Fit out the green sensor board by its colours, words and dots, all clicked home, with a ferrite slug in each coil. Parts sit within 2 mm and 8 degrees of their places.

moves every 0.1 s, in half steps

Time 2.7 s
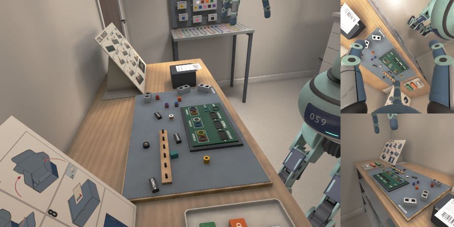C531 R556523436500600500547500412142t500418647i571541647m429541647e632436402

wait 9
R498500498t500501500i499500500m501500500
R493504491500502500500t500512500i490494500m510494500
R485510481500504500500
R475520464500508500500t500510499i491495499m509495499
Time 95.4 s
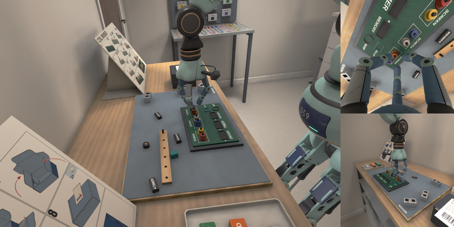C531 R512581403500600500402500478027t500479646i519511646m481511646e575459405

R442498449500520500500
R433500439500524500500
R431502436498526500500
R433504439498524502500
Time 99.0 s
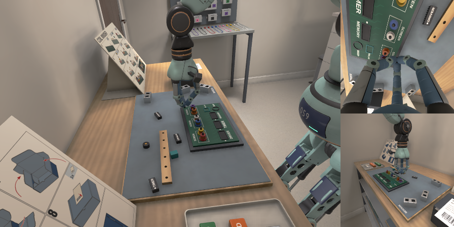C531 R507580404500600499400500510001t500491646i507504646m493504646e573461406

R539504545
R524506528
R511506511
R502502502
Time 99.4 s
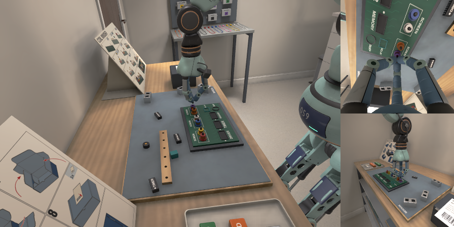C531 R513581411500600499400500510001t500491646i507504646m493504646e576458409

hold
hold
R500506500
R500512500
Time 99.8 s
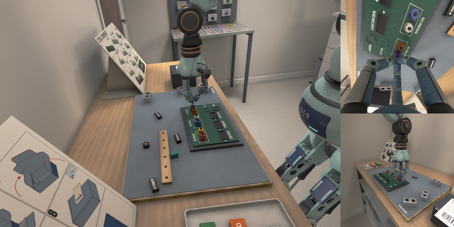C531 R513581411500600500400500510001t500491646i507504646m493504646e576458409

R498514500
R498512500
hold
hold
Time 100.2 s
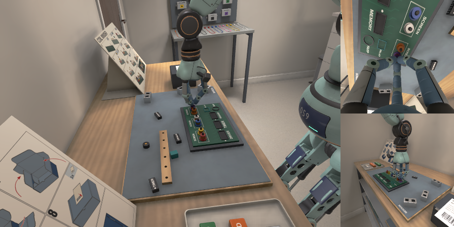C531 R513583411500600500400500510001t500491646i507504646m493504646e575460409

hold
R500504500t500504498i496498498m504497498
R500510500t500499500i499500500m501500500
Rt500498500i502501500m498501500
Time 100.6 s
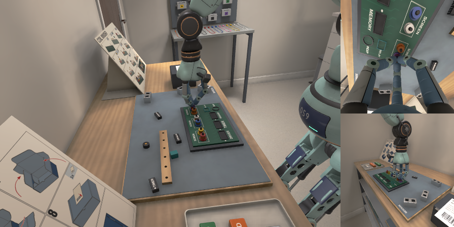C531 R513584411500600500400500510003t500490646i508504646m492504646e574460409

Rt500496500i504502500m497502500
Rt500490500i510506500m490506500
Rt500479500i519511500m481511500
R500498500
